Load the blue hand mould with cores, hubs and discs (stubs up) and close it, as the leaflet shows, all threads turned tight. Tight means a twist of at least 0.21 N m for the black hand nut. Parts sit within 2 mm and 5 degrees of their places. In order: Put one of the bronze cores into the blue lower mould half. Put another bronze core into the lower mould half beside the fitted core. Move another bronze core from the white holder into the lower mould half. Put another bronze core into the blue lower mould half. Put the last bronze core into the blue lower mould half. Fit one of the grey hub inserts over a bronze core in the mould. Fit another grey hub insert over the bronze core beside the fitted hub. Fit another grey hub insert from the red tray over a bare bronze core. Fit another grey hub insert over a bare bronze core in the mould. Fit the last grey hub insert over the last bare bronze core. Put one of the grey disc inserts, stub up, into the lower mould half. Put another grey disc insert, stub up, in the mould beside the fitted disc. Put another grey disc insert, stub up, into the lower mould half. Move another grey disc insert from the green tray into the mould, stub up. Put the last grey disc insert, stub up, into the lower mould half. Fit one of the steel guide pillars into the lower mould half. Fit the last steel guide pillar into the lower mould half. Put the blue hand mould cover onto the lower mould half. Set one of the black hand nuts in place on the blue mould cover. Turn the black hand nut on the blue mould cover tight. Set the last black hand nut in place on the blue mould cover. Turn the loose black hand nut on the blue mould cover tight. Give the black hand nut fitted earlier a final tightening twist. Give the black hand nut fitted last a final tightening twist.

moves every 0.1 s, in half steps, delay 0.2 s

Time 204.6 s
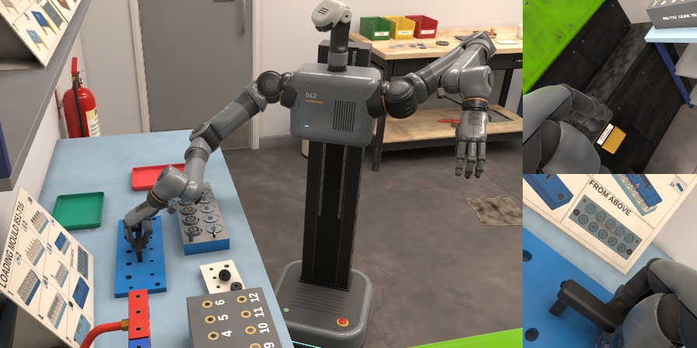C527 R418723563499600500402499479001t517537624i524557626m506551624r487540566e458679658 L639648557500600500522500598096t517513622i529394623m506393625r482393621e679599664

R500496500t505534481i499482491m500486491
R498488499t505531483m500488493r500500497
R498482499r500500497
R498474499
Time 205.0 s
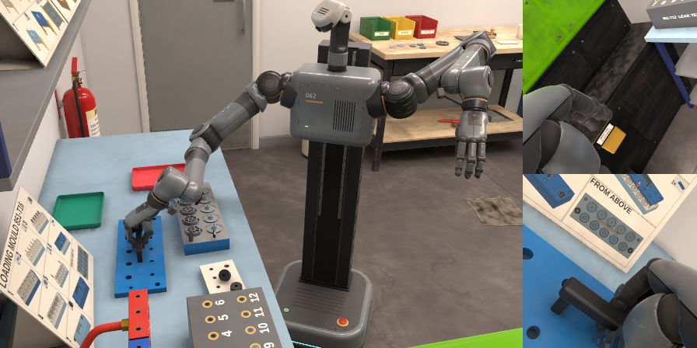C527 R418724563499600500402500479000t517542622i524553623m506547622r487540564e458679658 L639648556500600500521500598096t517513622i529394623m506393625r482393621e679599664

R500468500r500500497
R502460501
R504454501
R504440501t505530484i499484493m500487492r500501498
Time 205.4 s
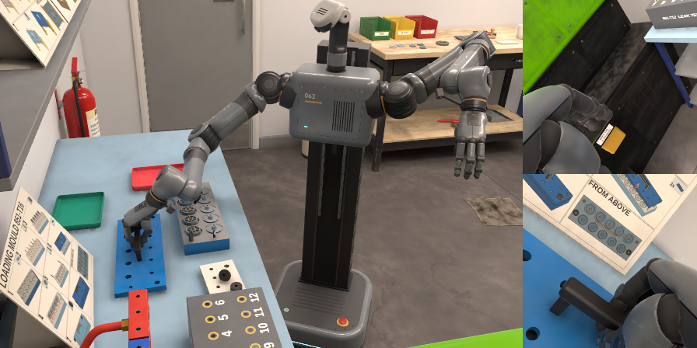C527 R417722563500600501402500479000t517542622i524554623m506548622r487540560e457678658 L638648556501600501522499598096t517513622i529394623m506393625r482393621e679599664

R504442501
R504452501
R503464503r500501499
R504468501
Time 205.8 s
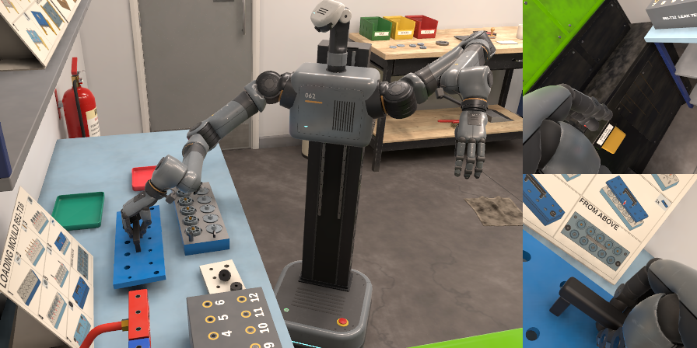C527 R417714563500600500402500479000t517542622i524554623m506548622r487541558e456676658 L638648556500600500522500598096t517513622i529394623m506393625r482393621e679599664

hold
hold
hold
hold
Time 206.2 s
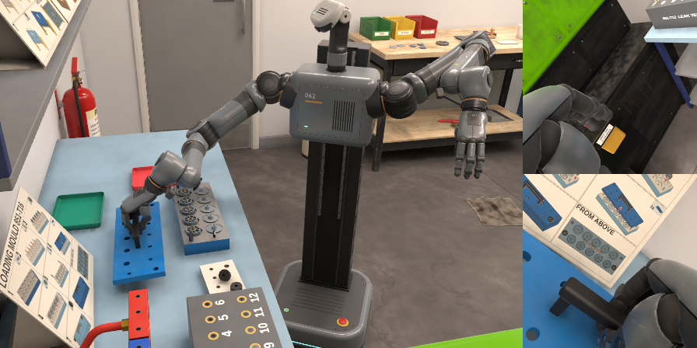C527 R417711563500600500402500479000t517542622i524554623m506548622r487542557e456675658 L638648556500600500522499598096t517513622i529394623m506393625r482393621e679599664

R503484503
R504482506
R506480507
hold
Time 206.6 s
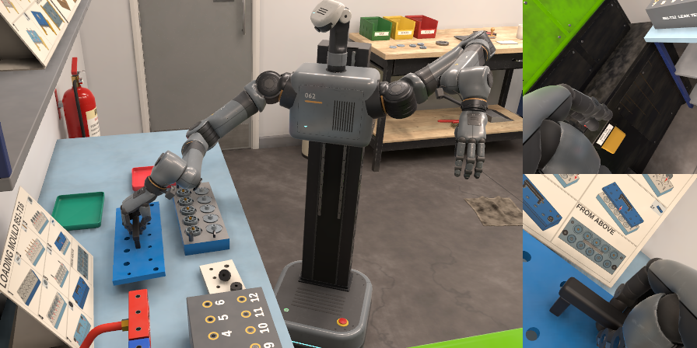C527 R417711563500600500402500479000t517542622i524554623m506548622r487542557e456675658 L638648556500600500522499598096t517513622i529394623m506393625r482393621e679599664

hold
hold
R504472501
R505456504
R509428510
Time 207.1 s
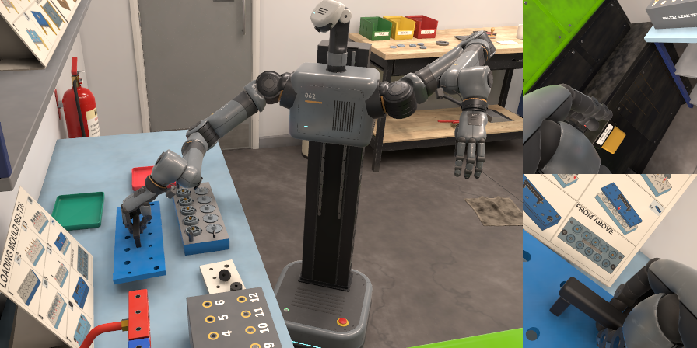C527 R418711563500600500402500479000t517542622i524554623m506548622r487542557e456675658 L638648556500600500522499598096t517513622i529394623m506393625r482393621e679599664

R512414518500498500500e484476509
R515426523499484502500e479480526
R516454525499470502500e480490542
R515476527500464500500e482496553
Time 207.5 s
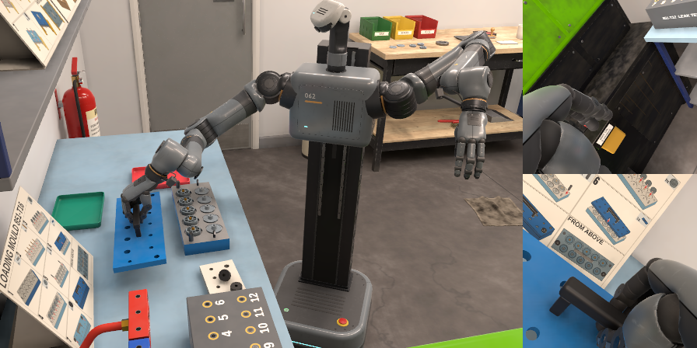C527 R419700564500600500402500478000t517542622i524554623m506548622r487542557e454673659 L638649556500600501522499598096t517513622i529394623m506393625r482393621e679599664

R515480527499462502500e483496556
R516482530499464502500e484494558
R519482533499464502500e487494557
R521484534499464502500e490494558
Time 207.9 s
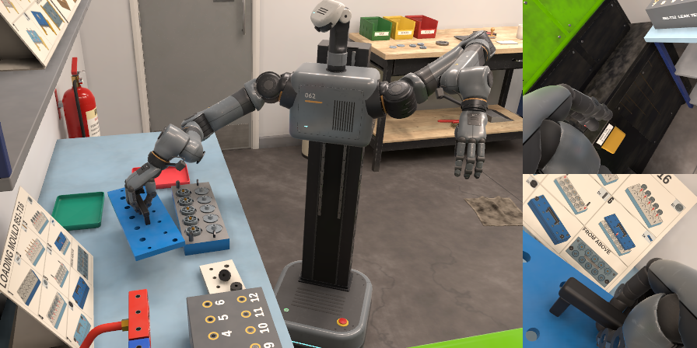C527 R421696570499600500411499454000t517542622i524554623m506548622r487542557e450672670 L638648556500600500522499598096t517513622i529394623m506393625r482393621e679599664

R519486533499464502500e492492555
R516486532500464500500e493490551
R515484529500464500500e494488549
R515484527499464502500e495486545
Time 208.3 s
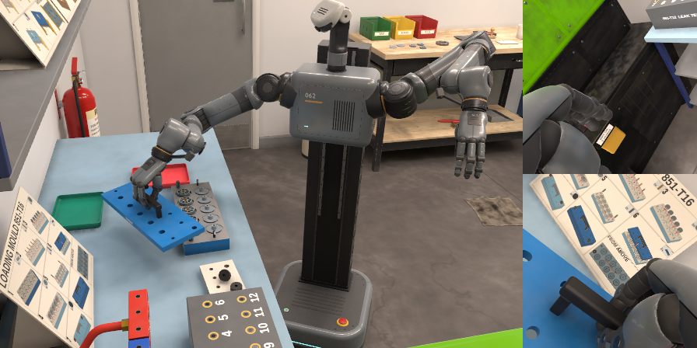C527 R425696577498600499427498432000t517542622i524554623m506548622r487542557e448671682 L638648556500600500522499598096t517513622i529394623m506393625r482393621e679599664

R515484527499464502500e499488542
R513484527499464502500e500488539
R512484524498464499500e500488534
R512484524498464499500e499488532
